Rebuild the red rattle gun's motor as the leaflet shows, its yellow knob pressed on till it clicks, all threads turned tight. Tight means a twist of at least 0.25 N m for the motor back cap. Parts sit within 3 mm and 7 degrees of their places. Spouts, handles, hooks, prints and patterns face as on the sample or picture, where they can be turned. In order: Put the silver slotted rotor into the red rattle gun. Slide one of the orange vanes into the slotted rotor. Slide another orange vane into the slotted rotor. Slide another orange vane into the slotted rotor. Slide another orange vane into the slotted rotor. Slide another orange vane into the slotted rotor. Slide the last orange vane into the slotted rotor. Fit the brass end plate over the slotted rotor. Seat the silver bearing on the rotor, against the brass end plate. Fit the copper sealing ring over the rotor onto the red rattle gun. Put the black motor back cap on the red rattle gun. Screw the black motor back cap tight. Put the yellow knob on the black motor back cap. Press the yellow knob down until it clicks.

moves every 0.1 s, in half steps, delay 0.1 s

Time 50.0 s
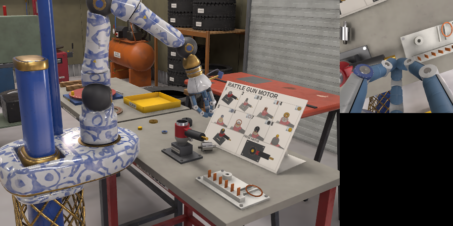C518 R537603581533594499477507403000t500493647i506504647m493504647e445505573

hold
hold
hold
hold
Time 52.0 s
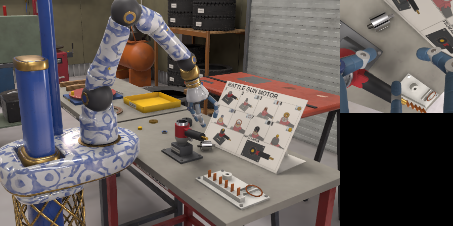C518 R538620611531595508572482433069t500458646i537521647m463521647e468514563

R504546548482438519500
R504548542481440522500e599572498
R503556540484440525500e599582505
R505560534485442524500e588582516
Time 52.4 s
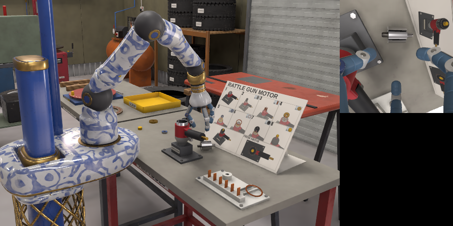C518 R538629622515599505596487474069t500458646i537521647m463521647e488526561

R503558523491450517500e565568516
R500550513494460509500e543550510
R498530504498478504500
R500510500500492500500
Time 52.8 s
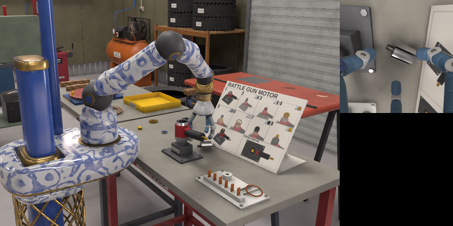C518 R538642627500600500599500512069t500458646i537521647m463521647e502541564

hold
hold
R500506500
R498516501500502500500
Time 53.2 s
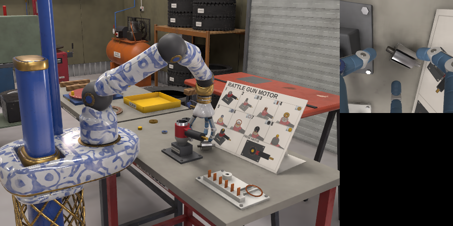C518 R538643627500600500599500515069t500458646i537521647m463521647e503542564

R498526501
R500532500
R500532500
R498530501
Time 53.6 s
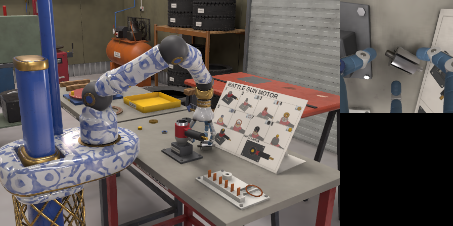C518 R538648627500600500599500514069t500458646i537521647m463521647e505544565

R499524498
R500518500
R500510500
hold
